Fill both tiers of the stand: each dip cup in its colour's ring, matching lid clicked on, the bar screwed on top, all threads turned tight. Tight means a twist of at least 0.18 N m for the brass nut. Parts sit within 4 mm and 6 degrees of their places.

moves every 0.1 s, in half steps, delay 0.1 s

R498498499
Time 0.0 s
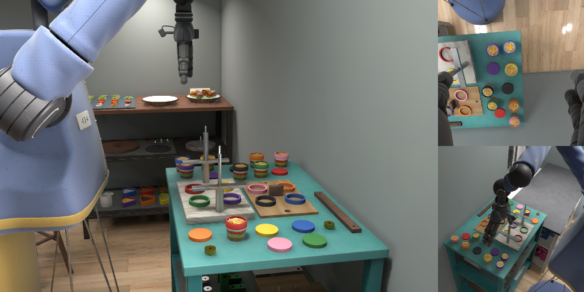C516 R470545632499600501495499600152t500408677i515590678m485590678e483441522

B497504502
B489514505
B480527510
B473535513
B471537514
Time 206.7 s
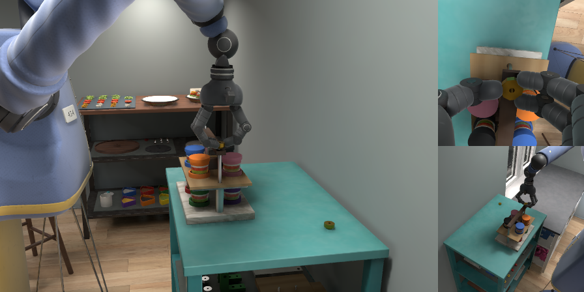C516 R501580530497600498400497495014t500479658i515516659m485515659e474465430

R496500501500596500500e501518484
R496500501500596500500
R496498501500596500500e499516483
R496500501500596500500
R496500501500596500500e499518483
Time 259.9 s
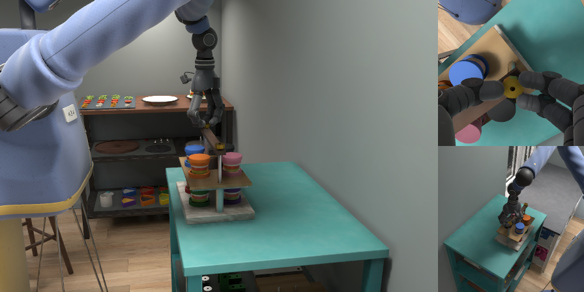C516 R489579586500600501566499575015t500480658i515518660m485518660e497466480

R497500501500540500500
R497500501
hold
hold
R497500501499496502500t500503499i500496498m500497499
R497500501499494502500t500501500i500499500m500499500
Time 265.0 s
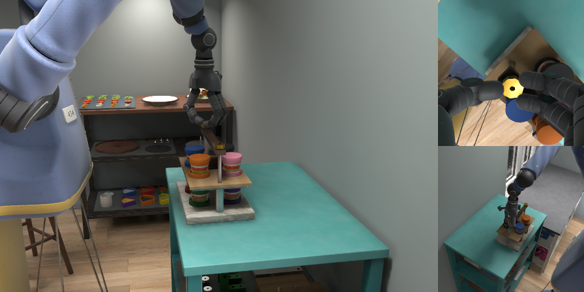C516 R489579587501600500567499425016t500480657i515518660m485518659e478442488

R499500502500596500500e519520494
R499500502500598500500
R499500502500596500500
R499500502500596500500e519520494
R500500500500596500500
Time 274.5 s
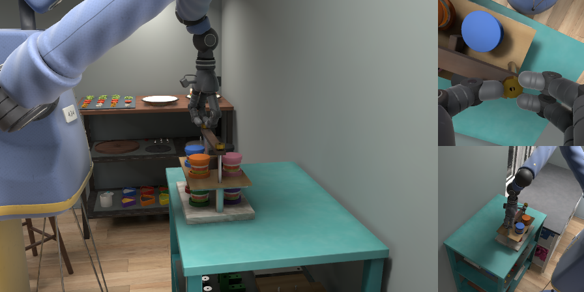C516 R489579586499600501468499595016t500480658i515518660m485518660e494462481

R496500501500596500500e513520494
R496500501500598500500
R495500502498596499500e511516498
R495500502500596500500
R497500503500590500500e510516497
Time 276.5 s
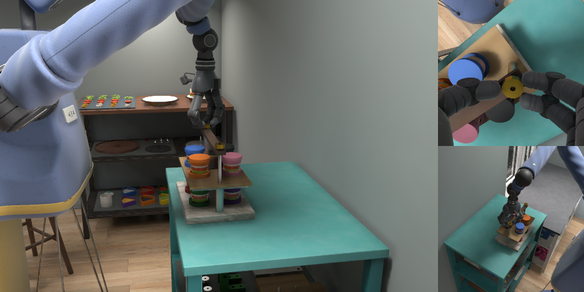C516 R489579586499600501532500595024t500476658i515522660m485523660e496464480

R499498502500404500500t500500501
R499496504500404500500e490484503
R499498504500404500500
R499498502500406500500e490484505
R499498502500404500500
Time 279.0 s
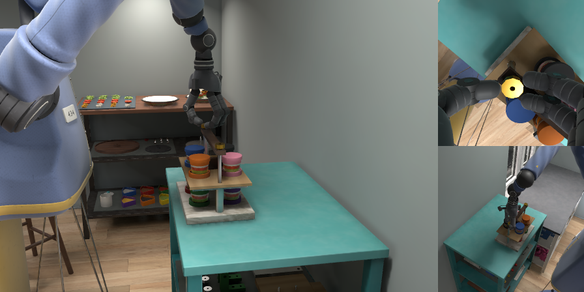C516 R489580587501600501588500452026t500476659i515523660m485524660e476439489

R496496501498404499500
R498496499498414499500t500505500i500495500m500495500e485486506
R497498501500448500500
Ri500495500m500495500
Rt500499500i500499500m500499500
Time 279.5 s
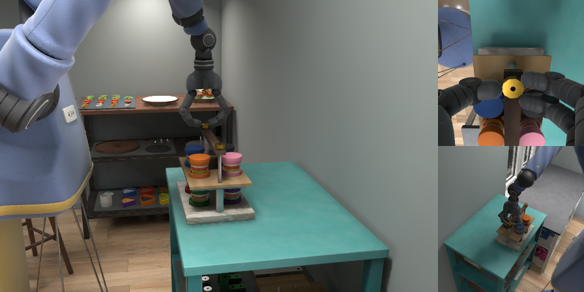C516 R489579587501600501598499518019t500479659i515520660m485520660e472436490

R499498502500516500500t500504497i500496498m500496498
R499498502500550500500t500509494i500492496m500493496
R499498502500582500500t500512493i500490495m500491495e516516495
R497498503500596500500
R497498503500596500500t500512494i500489495m500490496
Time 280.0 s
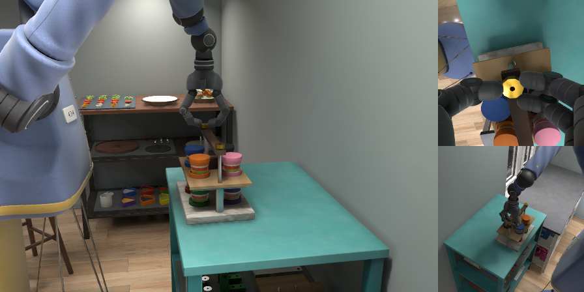C516 R489579587501600501597500476017t500479658i515519660m485519659e475439489

R499498502500596500500e519518494
R499498502500598500500
R497500503500596500500
R499500502500596500500e517520493
R499500502500594500500
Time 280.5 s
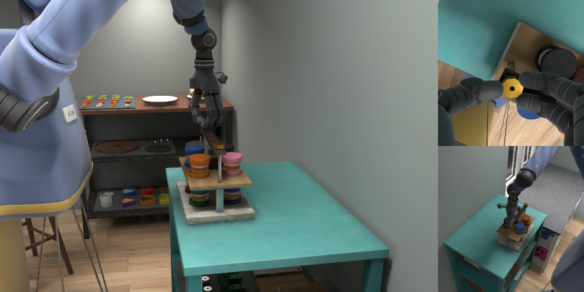C516 R489579587500600500541500409017t500479658i515519660m485519660e480444487

R499500502501596498500
R499500502501596498500e519520494
R499500502500596500500
R499500502500596500500
R498500499500596500500e516520491
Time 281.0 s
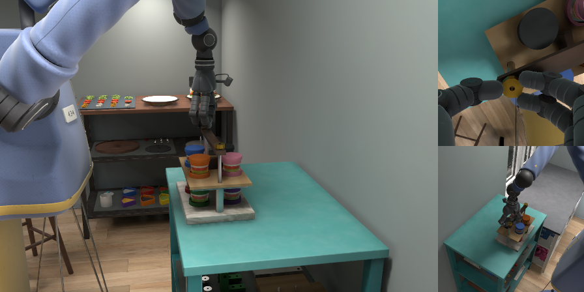C516 R489579587500600499455500411017t500479658i515519660m485519660e485449486

R498500499501596498500
R498500499501596498500
R498500499500596500500e517522493
R498500499500596500500
R498500499499596497500
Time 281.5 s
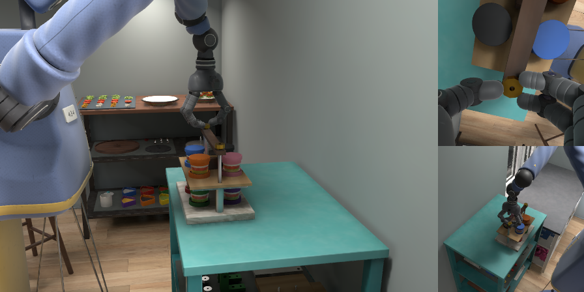C516 R490579587499600500402499480017t500479658i515519660m485519660e489454484

R498500499501596498500e513520492
R498500499500596500500
R496500499500596500500
R496500501500596500500e513520492
R496500501499596497500
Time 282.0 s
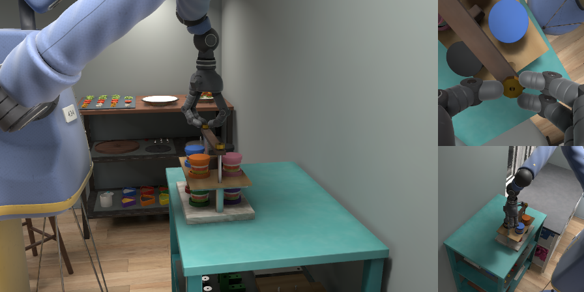C516 R490579586499600500423499564017t500480658i515518660m485519660e492459482

R497500501499596497500
R499500504500596500500t500511495m500487494e513522492
R499500504500596500500
R499500502500572500500
R501500503500536500500
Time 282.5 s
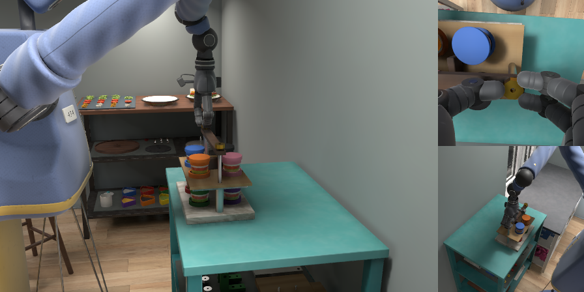C516 R489579586499600500499500600015t500481657i515516660m485521661e495463481

hold
hold
R503500503500506500500
R501500503500536500500t500510496i500493495m500486492e503504497
R501500503501562498500
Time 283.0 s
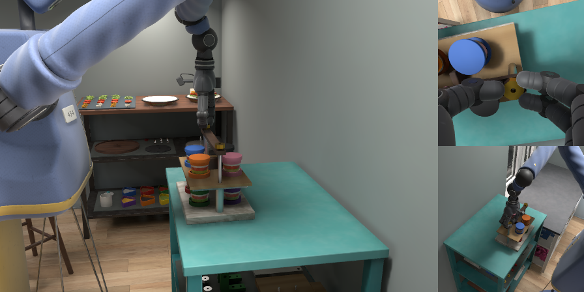C516 R488579586499600500511500599015t500481657i515515660m485521661e495464480

R503500503501548498500
R504500501500520500500
R504500501i500496498m500485492
hold
R504500501500506500500t500512494i500495497m500483491
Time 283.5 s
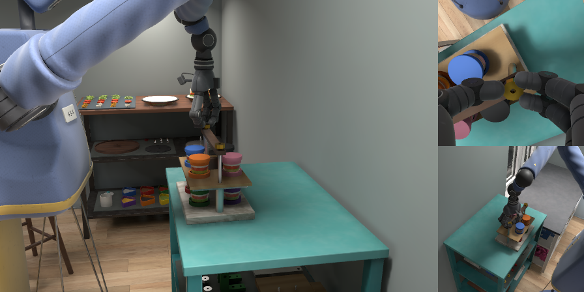C516 R488579586499600500537500593014t500481658i515513658m485521661e496465481

R504500501500536500500t500517491i500491495m500479488
R504500501501562498500t500518490e505512491
R504500499501548498500t500520489i500490495m500476487
R503500497500520500500i500493498
R503502497i500494499m500475486
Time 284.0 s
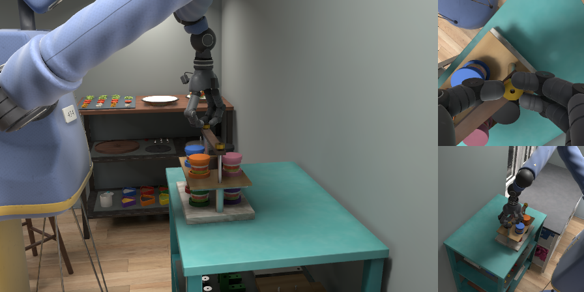C516 R488579587500600501563500577012t500481658i515509656m485522661e497466481

Rm500475485
Rt500515492i500496499m500480490
R500502500t500505497i500499499m500493497
R499500502t500499500i500501500m500501500
R497500501t500498500i500502500m500502500
Rt500496500i500504500m500504500
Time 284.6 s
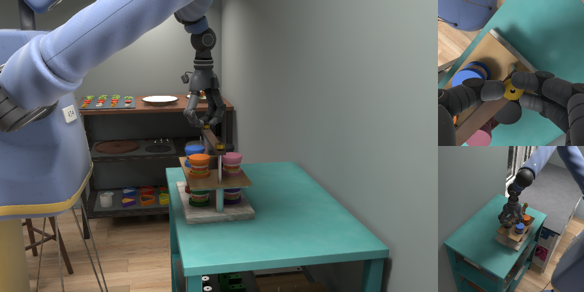C516 R488579587500600501564500577013t500481658i515509656m485522661e497466481

Rt500495500i500505500m500505500
Rt500490500i500517503m500509499
Rt500493500i500521504m500505499
R499492502i500521505m500502499
R499478504t500491502i500516504m500508505e487482494
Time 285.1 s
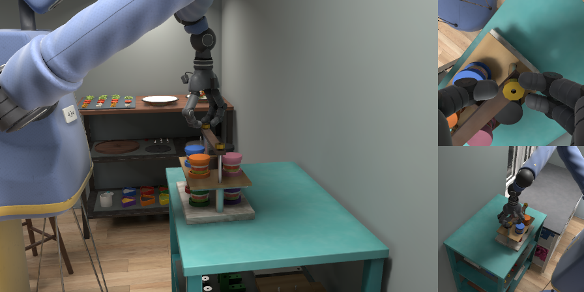C516 R488579587500600500565500576035t500471658i515526658m485530660e497466481

R493458502t500489508i500510509m500509509e465448492
R487436502t500490508i500507509m500509508e453436488
R477424499e455446483
R470426496i500501502m500501501e463460479
R470438494e471470480
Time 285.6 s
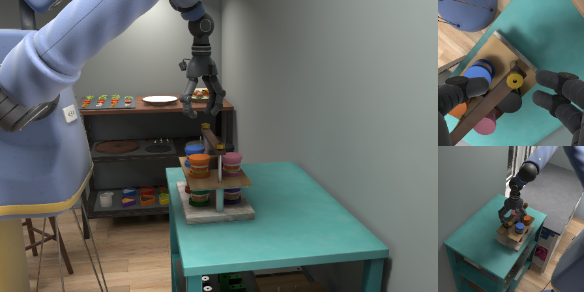C516 R485565586500600501564500577059t500460667i515541669m485541669e486452478

R476456496e480480485
R483472501
Rt500499500
hold
hold
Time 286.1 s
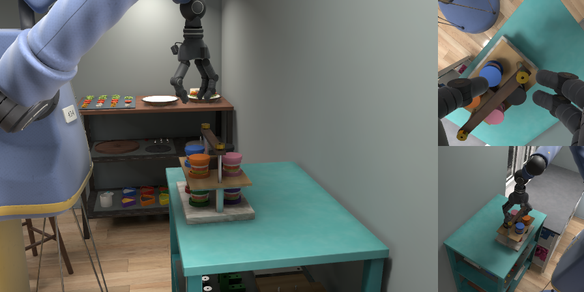C516 R481557585500600501564500577059t500459667i515541669m485541669e482448477

R496498501
hold
hold
hold
hold
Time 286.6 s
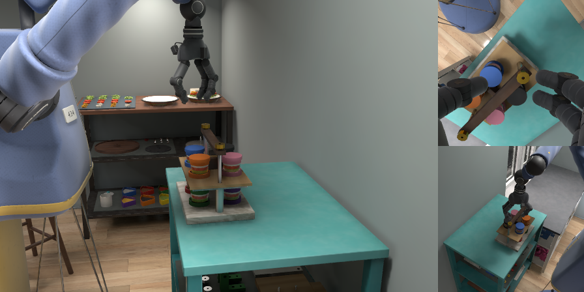C516 R481557585500600500564500577060t500459667i515541669m485541669e482448476

hold
hold
R495498502
hold
hold
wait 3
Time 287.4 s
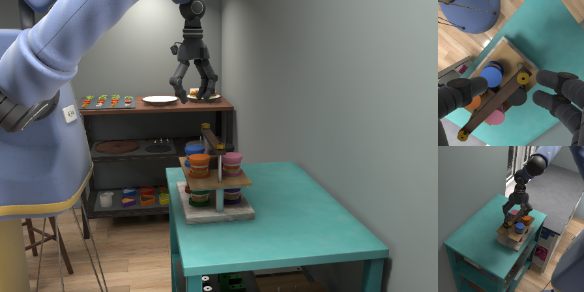C516 R481557585500600500564500577060t500459667i515541669m485541669e482448477

hold
hold
hold
hold
hold
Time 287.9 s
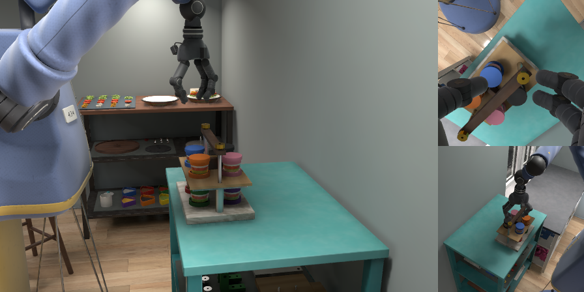C516 R481557585500600500564500577060t500459667i515541669m485541669e482448477

done
